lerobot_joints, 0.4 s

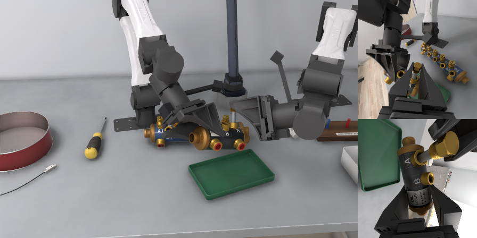R joints 9 -29 145 10 76 70, 359 -171 138, 74 36 -56, 42 39 82, 53. L joints 37 39 68 61 23 69, 307 -107 190, -49 -78 -39, -59 63 -51, 19. Camera 999 -386 636, -82 17 -55, 20 98 0
{"right_j1.pos": 8.7, "right_j2.pos": -29.4, "right_j3.pos": 145.2, "right_j4.pos": 9.7, "right_j5.pos": 75.8, "right_j6.pos": 70.4, "right_grip.pos": 70, "left_j1.pos": 37.4, "left_j2.pos": 39.0, "left_j3.pos": 68.4, "left_j4.pos": 60.8, "left_j5.pos": 23.2, "left_j6.pos": 69.4, "left_grip.pos": 25}

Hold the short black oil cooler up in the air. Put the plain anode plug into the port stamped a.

{"right_j1.pos": 8.7, "right_j2.pos": -29.5, "right_j3.pos": 145.2, "right_j4.pos": 9.6, "right_j5.pos": 75.8, "right_j6.pos": 70.4, "right_grip.pos": 56, "left_j1.pos": 36.9, "left_j2.pos": 42.3, "left_j3.pos": 66.5, "left_j4.pos": 60.4, "left_j5.pos": 23.6, "left_j6.pos": 67.2, "left_grip.pos": 12}
